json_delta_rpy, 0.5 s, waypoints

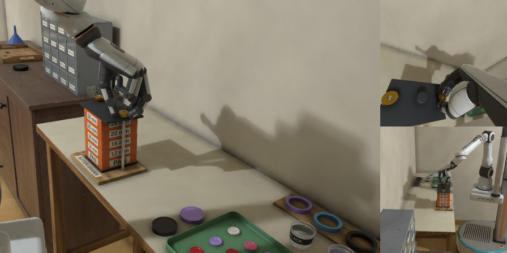R 402 374 995, 0 0 -100, 97 -25 0, 18, tips 15 48 176, 34 85 177, 9 90 179, -14 58 80, -31 59 72. Base. Camera 179 -520 1331, 40 84 -38, 92 -39 9

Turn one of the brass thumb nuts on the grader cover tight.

{"arm": {"position": {"x": 0.8, "y": -2.4, "z": 0.3}, "rotation": {"roll": -0.2, "pitch": 0.4, "yaw": -0.5}, "grip": 0.16, "thumb": {"thumb_x": -0.1, "thumb_y": -2.1, "thumb_z": 0.2}, "index": {"index_x": 0.2, "index_y": 1.1, "index_z": -0.1}, "middle": {"middle_x": 0.0, "middle_y": 0.9, "middle_z": -0.1}, "ring": {"ring_x": -0.1, "ring_y": 0.3, "ring_z": 0.9}, "little": {"little_x": 0.4, "little_y": 0.0, "little_z": -0.4}}, "base": {"forward": -0.1, "left": 0.1, "turn_left": 0.0}}
